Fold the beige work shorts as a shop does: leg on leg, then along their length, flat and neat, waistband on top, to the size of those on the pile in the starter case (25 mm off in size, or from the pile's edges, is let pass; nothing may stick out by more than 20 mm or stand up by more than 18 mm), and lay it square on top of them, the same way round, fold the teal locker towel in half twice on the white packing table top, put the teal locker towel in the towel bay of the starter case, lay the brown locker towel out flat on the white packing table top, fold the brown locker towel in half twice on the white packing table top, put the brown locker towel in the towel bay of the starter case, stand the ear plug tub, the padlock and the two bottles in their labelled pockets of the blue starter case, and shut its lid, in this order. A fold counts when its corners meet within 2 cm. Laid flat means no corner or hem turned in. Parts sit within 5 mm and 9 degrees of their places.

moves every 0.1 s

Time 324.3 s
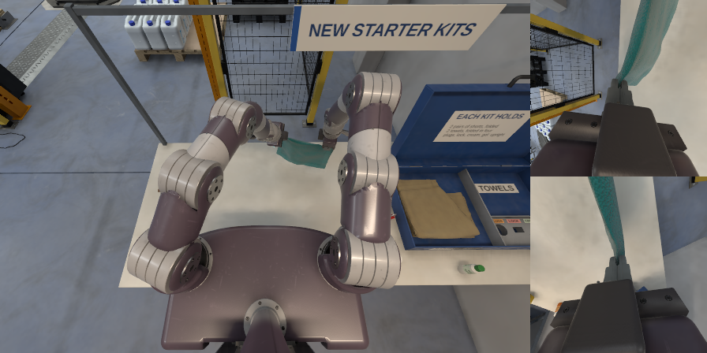C562 R567689386513598515524482596004e554576337 L520689399537579548487556418004e481588331 E500562

R499499499498500504500 L499499499504499501500
R499499498498500504500 L499498499504499501500
R499499499498499505500 L499499499504498502500
R499498499499500505500 L499499499504498502500
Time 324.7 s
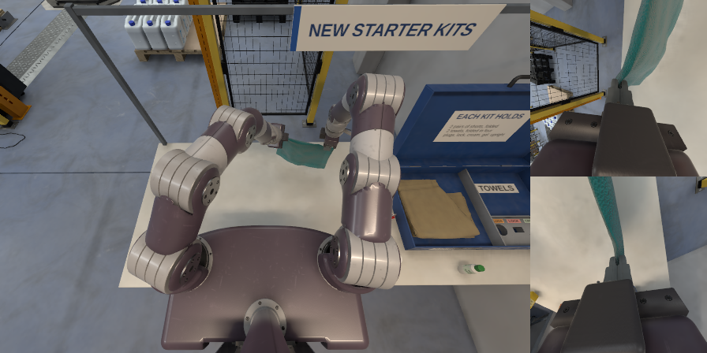C562 R567689386507599512524487596004e556577337 L520689399534577553487560421004e481591327 E500562

R499498499500500505500 L500498499503499502500
hold
R499499498500500501500 L499499498
hold
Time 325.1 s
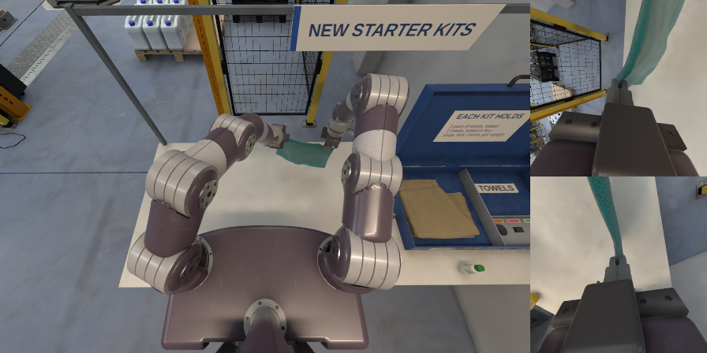C562 R567689387502599512525488596004e558577336 L520689399532577555486562422004e480593324 E500562

R499499499 L498499499501500500500
hold
hold
hold
